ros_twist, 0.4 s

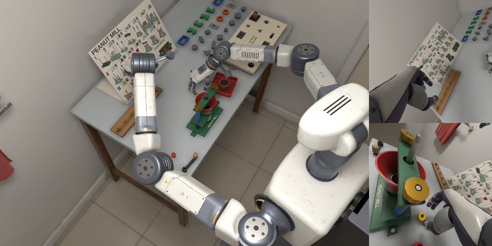R 657 -207 72, 0 0 -100, 45 89 0, 36, tips 15 21 125, 24 72 125, 6 72 125, -10 41 66, -21 39 60. L 729 38 301, 0 1 -100, -94 33 0, 15, tips 15 -25 125, 15 -68 125, 6 -43 74, -10 -40 66, -21 -40 59. Base. Camera 45 480 1268, 38 -36 -85, -71 -70 -2

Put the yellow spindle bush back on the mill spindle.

right_twist: {linear: {x: 0.001, y: 0.000, z: -0.035}, angular: {x: 0.00, y: -0.01, z: 0.22}}
right_gripper: {position: 0.035}
right_thumb: {thumb_x: 0.000, thumb_y: 0.000, thumb_z: 0.000}
right_index: {index_x: 0.000, index_y: 0.000, index_z: 0.000}
right_middle: {middle_x: 0.000, middle_y: 0.000, middle_z: 0.000}
right_ring: {ring_x: 0.000, ring_y: 0.000, ring_z: 0.000}
right_little: {little_x: 0.000, little_y: 0.000, little_z: 0.000}
left_twist: {linear: {x: 0.000, y: 0.000, z: 0.000}, angular: {x: 0.00, y: 0.00, z: 0.00}}
left_gripper: {position: 0.016}
left_thumb: {thumb_x: 0.000, thumb_y: 0.000, thumb_z: 0.000}
left_index: {index_x: 0.000, index_y: 0.000, index_z: 0.000}
left_middle: {middle_x: 0.000, middle_y: 0.000, middle_z: 0.000}
left_ring: {ring_x: 0.000, ring_y: 0.000, ring_z: 0.000}
left_little: {little_x: 0.000, little_y: 0.000, little_z: 0.000}
cmd_vel: {linear: {x: 0.000, y: 0.000}, angular: {z: 0.000}}
